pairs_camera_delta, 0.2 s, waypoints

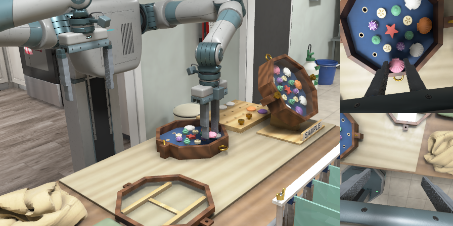R -225 -65 1085, 5 94 34, -69 28 -66, 128. L 132 63 1251, 5 94 34, 68 -28 67, 37. Base. Camera 566, -5 -94 -34

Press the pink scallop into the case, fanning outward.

R: position x=+0 y=+0 z=+0 rotation rx=+0.1 ry=+0.0 rz=+0.0 | L: position x=+0 y=+13 z=+6 grip=-10 | base forward=+0 left=+0 turn_left=+0.0
